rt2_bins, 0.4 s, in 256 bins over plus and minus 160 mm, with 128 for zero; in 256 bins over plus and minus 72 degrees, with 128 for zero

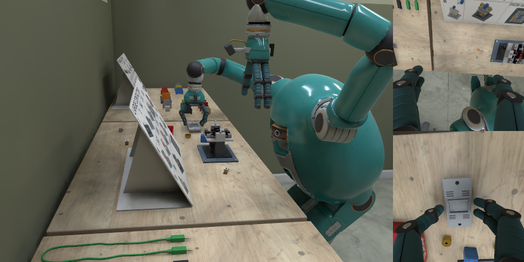R 448 -241 34, 0 -1 -100, -100 0 0, 56, tips 0 -37 145, 12 36 146, -12 36 146. L 375 315 275, 0 0 -100, 0 -100 0, 126, tips 0 75 145, 12 -74 147, -12 -74 147. Base. Camera 639 1083 443, -15 -94 -32, -99 14 3

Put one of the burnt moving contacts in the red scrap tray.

0 128 128 129 128 128 128 117 128 124 130 128 132 130 128 132 130 128 128 128 128 128 128 0 128 128 128 128 128 128 128 128 128 128 128 128
